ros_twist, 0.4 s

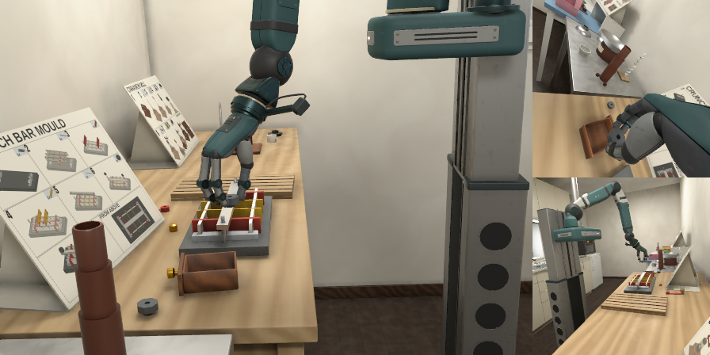R 393 384 144, 0 1 -100, 68 73 1, 24, tips 15 25 124, 24 63 125, 6 65 125. Base. Camera 183 1248 412, 16 -95 -26, -99 -15 -5

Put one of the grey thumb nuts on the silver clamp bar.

twist: {linear: {x: 0.074, y: -0.182, z: 0.045}, angular: {x: 0.00, y: 0.01, z: -0.37}}
gripper: {position: 0.009}
thumb: {thumb_x: 0.000, thumb_y: 0.000, thumb_z: 0.000}
index: {index_x: 0.000, index_y: 0.000, index_z: 0.000}
middle: {middle_x: 0.000, middle_y: 0.000, middle_z: 0.000}
cmd_vel: {linear: {x: 0.000, y: 0.000}, angular: {z: 0.000}}
